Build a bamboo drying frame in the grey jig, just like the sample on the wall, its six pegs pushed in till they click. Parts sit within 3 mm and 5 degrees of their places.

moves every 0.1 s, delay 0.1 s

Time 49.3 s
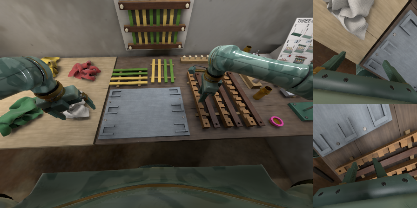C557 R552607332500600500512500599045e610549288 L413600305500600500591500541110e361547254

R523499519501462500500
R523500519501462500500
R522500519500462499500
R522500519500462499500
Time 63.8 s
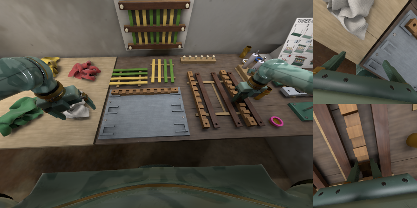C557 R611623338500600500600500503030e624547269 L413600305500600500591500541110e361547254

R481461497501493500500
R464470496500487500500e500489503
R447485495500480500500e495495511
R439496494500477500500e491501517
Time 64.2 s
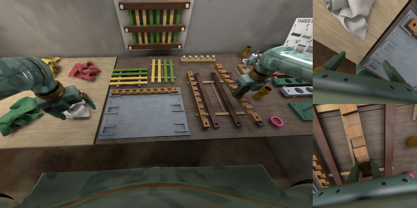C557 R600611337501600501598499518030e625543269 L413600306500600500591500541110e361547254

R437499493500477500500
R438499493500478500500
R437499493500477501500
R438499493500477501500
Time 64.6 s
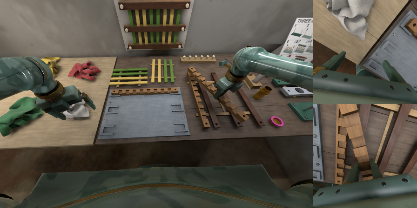C557 R573610334501600501586499550030e620544277 L413600305500600500591500541110e361547254

R438499493500477500500
R438499493500478500500
R438499493500478501500
R439499493500477501500
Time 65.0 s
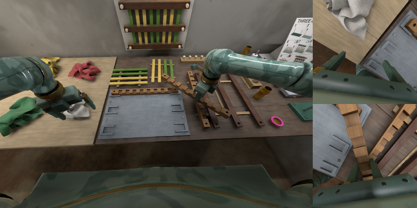C557 R546610331501600501564499577030e609547290 L413600305500600500591500541110e361547254

R439499493500477501500
R439499493500478501500
R438498493500478501500
R439498493501478501500
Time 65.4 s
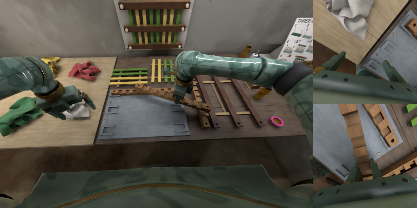C557 R519610328500600500534500594030e591549303 L413600305500600500591500541110e361547254

R442499493501479501500
R449500493500481501500
R458501494500484501500
R472505497500490501500
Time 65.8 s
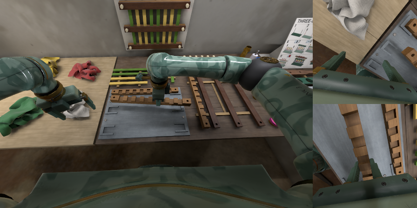C557 R496610325500600500504500600030e569551310 L413600305500600500591500541110e361547254

R485509498500495501500
R494508499
R499505500
R501502500500500500500
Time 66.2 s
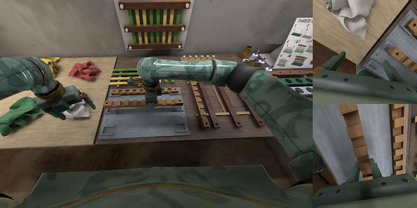C557 R489613324499600500497500600030e561554310 L413600305500600500591500541110e361547254

R501500500
hold
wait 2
R499507499496500500500
R499515498491500500500
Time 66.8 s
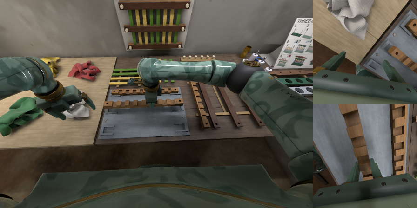C557 R489614324500600500497500600030e561554310 L413600305500600500591500541110e361547254

R499517498491500500500
R500515499493500500500
R500510499
R500507500
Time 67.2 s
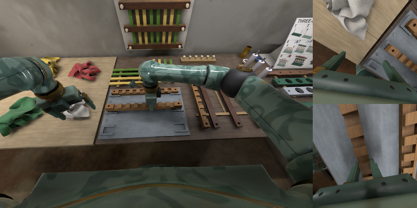C557 R489621324500599488496512599030e558559309 L413600305500600500591500541110e361547254

R500503500500500500500
R501501500
R503501500
R504500500
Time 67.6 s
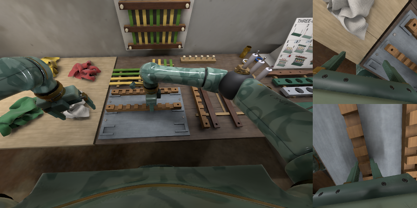C557 R489623324499599487496513599030e558560308 L413600305500600500591500541110e361547254

R503499500
R501499501
R501499502501500499500
R501500502503500500500
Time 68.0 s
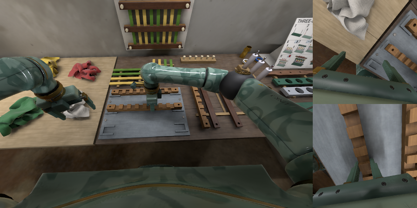C557 R490623324500599487497513599030e558560308 L413600305500600500591500541110e361547254

R501501502506500500500
R501502501508500500500
R501503501508500500500
R501504500507500501500
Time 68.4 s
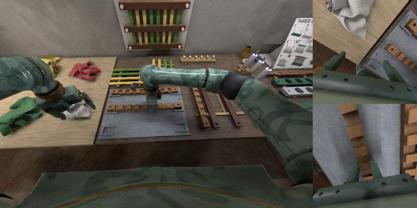C557 R490624325501600494497506600030e559560308 L413600306500600500591500541110e361547254

hold
hold
hold
R500500500501500500514
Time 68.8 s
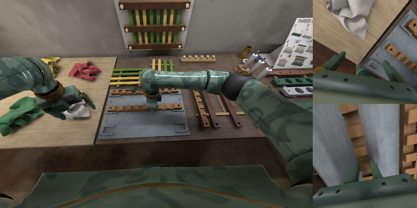C557 R490625324500600500496500600030e560561308 L413600305500600500591500541110e361547254

hold
hold
R500500500
R500496500
R501489500
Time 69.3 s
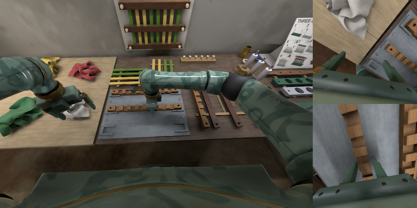C557 R490625325500600501496499600044e560561308 L413600305500600500591500541110e361547254

R501475500
R501460499500501501500
R511458501500508500500
R530468504499521500500
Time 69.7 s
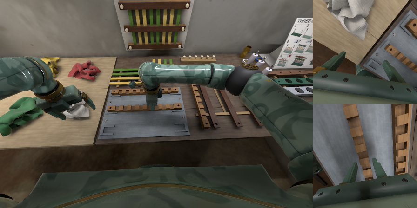C557 R490615325499600501497499600044e562555310 L413600305500600500591500541110e361547254

R545481507499531500500e541483496
R552493508500535500500
R553501508500537500500
R553503508499537500500
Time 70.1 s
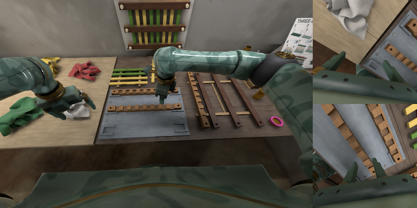C557 R506606328500600502536499593044e577547308 L413600306500600500591500541110e361547254

R553502508499537500500
R553502508499536500500
R553502508500536500500
R551502508500535500500
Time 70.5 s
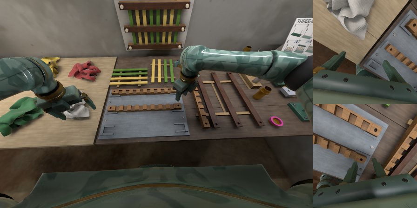C557 R529607331500600501580500560044e595544301 L413600306500600500591500541110e361547254

R546502507500532499503
R539502506500528499500
R529505505500520500500
R518510503500512500500
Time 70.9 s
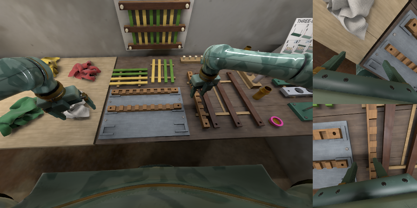C557 R549608334500600501599499515047e608542292 L413600306500600500591500541110e361547254

R509511501500506500500
R503507500
hold
hold
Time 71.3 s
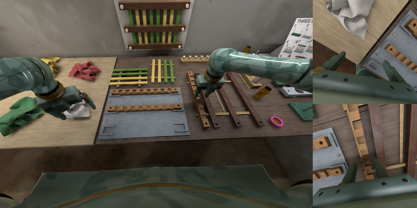C557 R554612335500600500600500503047e610543290 L413600306500600500591500541110e361547254

R500500499
hold
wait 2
R500506499
R500513499
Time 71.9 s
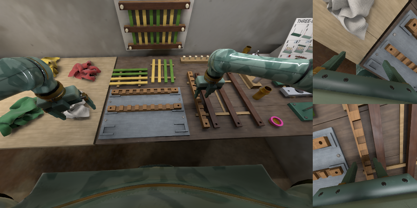C557 R555613335500600501600500504047e610543290 L413600306500600500591500541110e361547254

R501520500
R501524500500500499500
R500522499
R500516499500500500500
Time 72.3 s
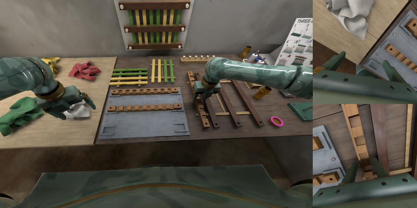C557 R555622335501600500600499504047e609547290 L413600306500600500591500541110e361547254

R501509500
R500504500
hold
hold
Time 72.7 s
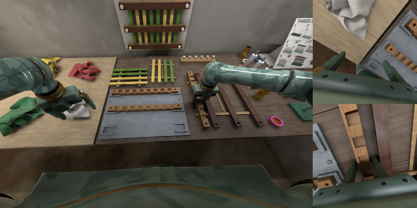C557 R555626335501600500600499504047e608550290 L413600306500600500591500541110e361547254

R500499499500500500460
R500499499500500500460
R500499500500500500461
hold
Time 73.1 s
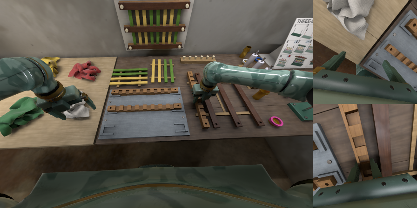C557 R555625335501600500600499504030e608550290 L413600306500600500591500541110e361547254

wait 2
R500491499
R499482498500499500500
R494470490500494500500
R488463479500487500500
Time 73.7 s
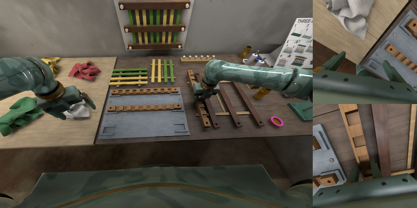C557 R555623335501600500600499504030e608548290 L413600306500600500591500541110e361547254

R481471466500480500500
R475484458500475500500
R472494457500472500500
R469498459500471500500
